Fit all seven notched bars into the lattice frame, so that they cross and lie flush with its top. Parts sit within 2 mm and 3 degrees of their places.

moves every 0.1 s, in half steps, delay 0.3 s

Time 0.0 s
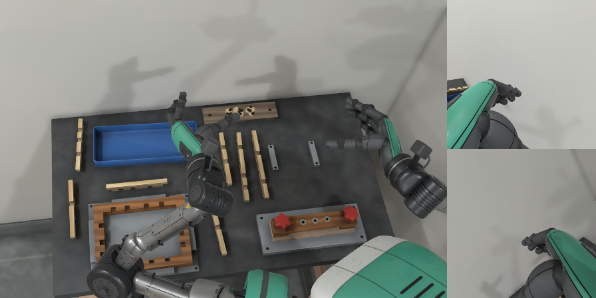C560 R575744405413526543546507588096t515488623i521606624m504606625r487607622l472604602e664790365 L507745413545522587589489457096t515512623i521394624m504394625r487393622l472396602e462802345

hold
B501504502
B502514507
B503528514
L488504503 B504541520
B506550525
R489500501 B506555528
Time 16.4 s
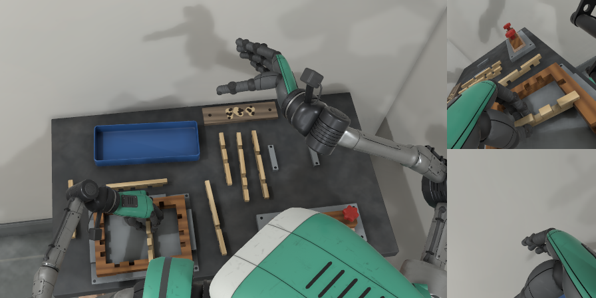C560 R518713415408525530533507594096t515488623i521606624m504606625r487607622l472604602e625744372 L472856394520598492403519483008t516464625i524442626m506441625r490457556l478458551e425800316

L507504501499502524500
L506504503499502518500
L504502501
hold
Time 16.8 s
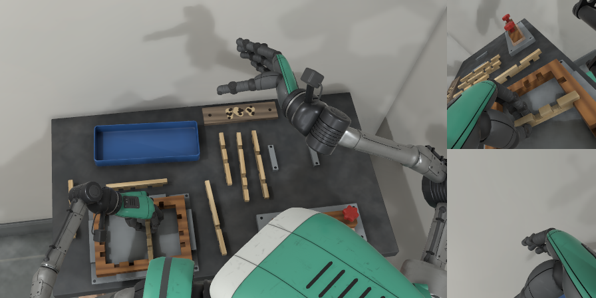C560 R519713415408525530533507594096t515488623i521606624m504606625r487607622l472604602e625744372 L472856393512599493403510480008t515463624i524441626m506440625r490457556l478458551e424797316

L500500500
hold
Lt501493498i499506498m500503499
L500502500t500498500i500502500m500501500
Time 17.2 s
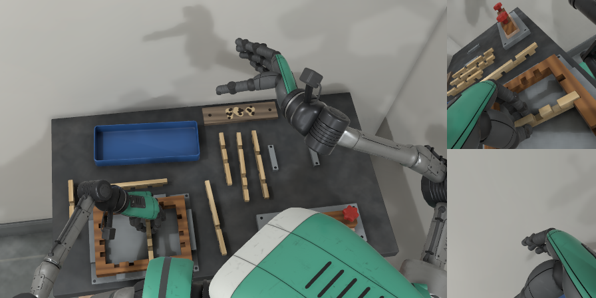C560 R518713415408525530533507594096t515488623i521606624m504606625r487607622l472604602e625744372 L472857394503600492402502480008t515464624i524442626m506440625r490457556l478458551e423796318

Lt500501500i500499500m500499500
L500498500t500501500i500499500
L500486500t500501500i500498500m500498500
L503464500t500502500i500497500m500497500
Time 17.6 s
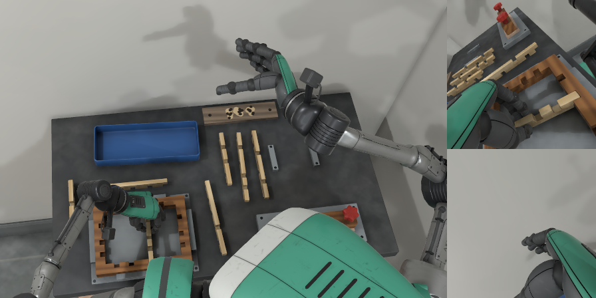C560 R518713415408525530533507594096t515488623i521606624m504606625r487607622l472604602e625744372 L472857394504600492402502480009t515465625i524442626m507440625r490457556l478458551e423796318

L509442506t500505500i499493500m500494500r500501501l500501501
L539436526501502501500t500508499i500492499m500492500r500501502l501503503
L570444549503504503500m500495500r500502506l500501504
L594462567504506501500t500504500m500499500r500501504l501502504
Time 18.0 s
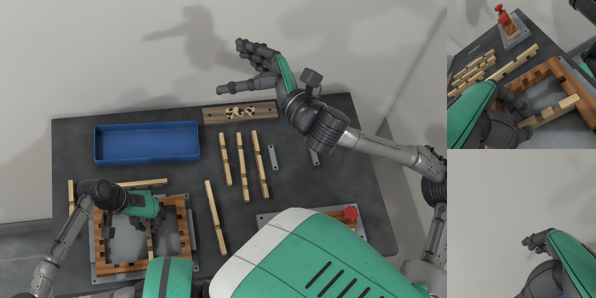C560 R518713415408525530533507594096t515488623i521606624m504606625r487607622l472604602e625744372 L472854394504600492402502480013t515466625i524439626m507438625r490457556l478458551e422795318

L604480574504506501500r500503504l501501505
L610492576504506501500r500502503
L610496576504504501500i500501500r500501503l500499503
L608496578506504500500l500500502
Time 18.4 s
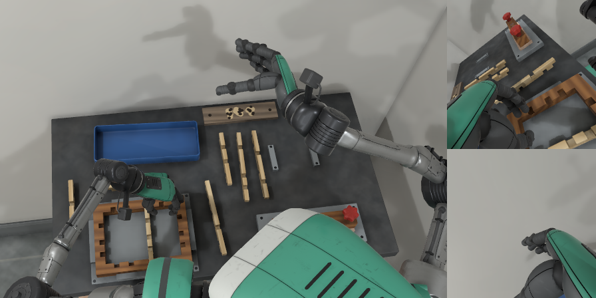C560 R518713415408525530533507594096t515488623i521606624m504606625r487607622l472604602e625744372 L484843402502600494402501483027t515474624i524432626m507431625r490459561l478460555e425798329

L608498578506504500500r500499502
L610502576507504501500
L607508574507506501500
L601518571507506501500r500500501
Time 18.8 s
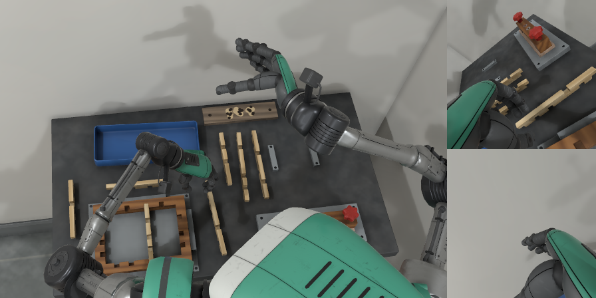C560 R518713415408525530533507594096t515488623i521606624m504606625r487607622l472604602e625744372 L506842418501600495401500486027t515475625i524432625m507432625r490461564l478461559e442807349

L590532563506504500500
L560546542
L529550519
L506536506
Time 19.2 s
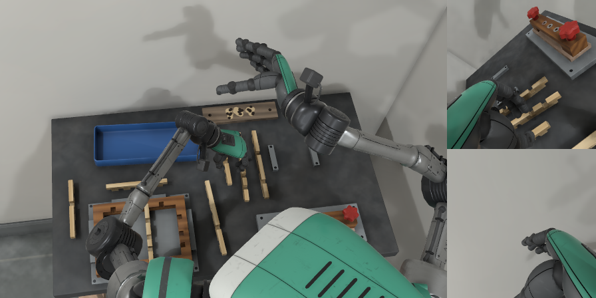C560 R518713415408525530533507594096t515488623i521606624m504606625r487607622l472604602e625744372 L524843432500600498401499490027t515475625i524432625m507432625r490460565l479461559e462806365

L500516500
hold
hold
L499516501t500496500i500503500m500502500
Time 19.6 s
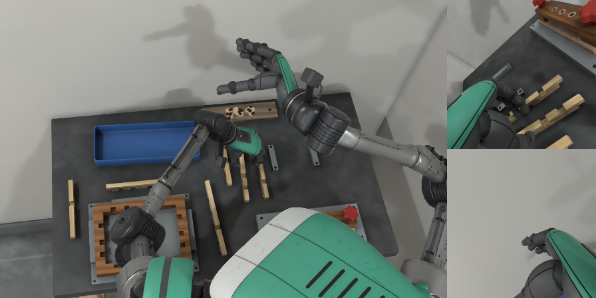C560 R519713415408525530533507594096t515488623i521606624m504606625r487607622l472604602e625744372 L535852440499600499400499491027t515475625i524432625m507432625r490460566l479461560e471806369

L494530503501500499500t500494500i500505500m500504500
L496536501t500494500i500505500m500504500
L497528500t500495500i500506500m500505500
L500518500t500495500i500506500m500505500
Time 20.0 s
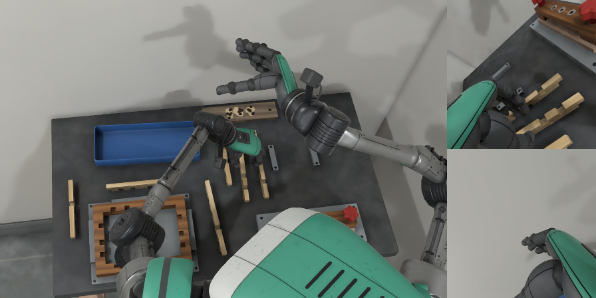C560 R518713415408525530533507594096t515488623i521606624m504606625r487607622l472604602e625744372 L535854440500600500400500491026t515474625i524433626m507433625r490460566l479461560e472806369

L500506500501498501500t500495500i500506500m500505500
Lt500495500i500506500m500505500
L499496499t500500499i500501499m500505500
L499476499t500496499i499503499m500501500
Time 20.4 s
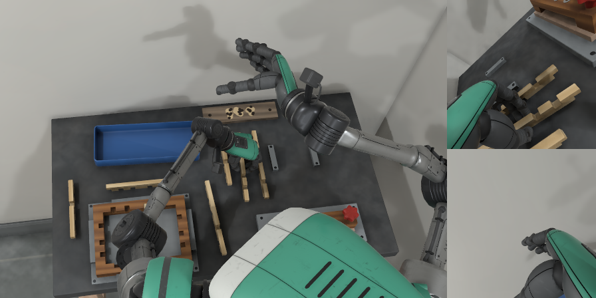C560 R518713415408525530533507594096t515488623i521606624m504606625r487607622l472604602e625744372 L534860440500600500400500491012t515467625i524440626m507439625r490460566l479461560e473808368

L494452494500504500500t501490497i499504498m499502498r500499498l500499499
L474430478500518500500t501487497i499505499r500500497l501500497
L450426454500532500500t501489497m500504498r500500497l501499497
L424442432500548500500i499506498r500500497
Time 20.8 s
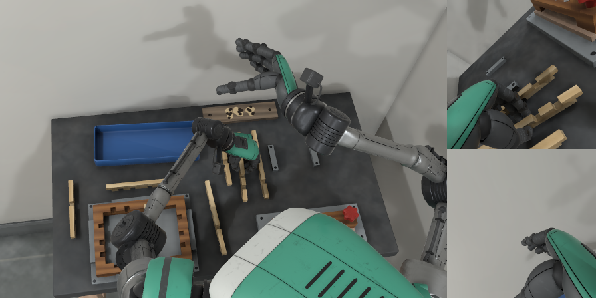C560 R518713415408525530533507594096t515488623i521606624m504606625r487607622l472604602e625744372 L534859440499600501400500490009t515467625i524443626m507442626r490460566l479461560e472808368

L410464418497558500500m500505498r500500497l501500498
L403484411496562501500r500500497l500500498
L401494409496564501500
L400500408497566500500r500499497l500500498
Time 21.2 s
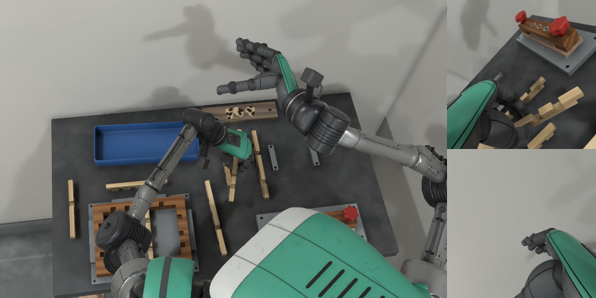C560 R519713415408525530533507594096t515488623i521606624m504606625r487607622l472604602e625744372 L526845432500600502401500510008t515464625i524442626m507441625r490460562l479460556e462806366

L400502408497566500500e430478460
L400504408497564503500t502490497r500499498l500499498e423460461
L400502408497564503500e416440463
L400504408496566501500r499499498l500499498e423440459
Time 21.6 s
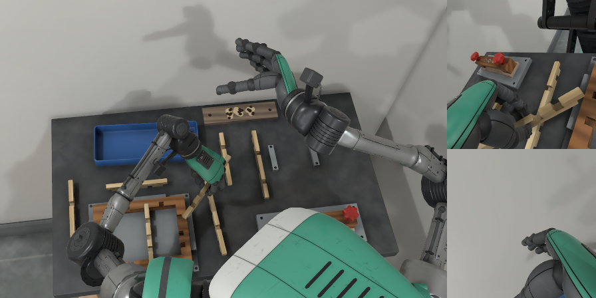C560 R518713415408525530533507594096t515488623i521606624m504606625r487607622l472604602e625744372 L506842414500600501415499552008t515465625i524443626m507441625r490460559l479460554e448804358

L400504408497564500500
L404510412497562500500
L411518419496556501500r500498499l500499499
L436530440496542501500
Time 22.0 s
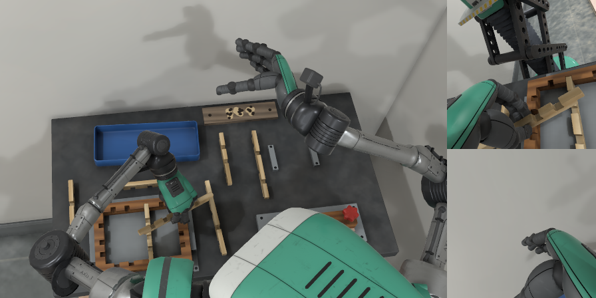C560 R518713415408525530533507594096t515488623i521606624m504606625r487607622l472604602e625744372 L486843395499600502446498584008t515465625i524443626m507441625r490459557l478459552e432794349

L461536465499526501500
L484528485
hold
hold
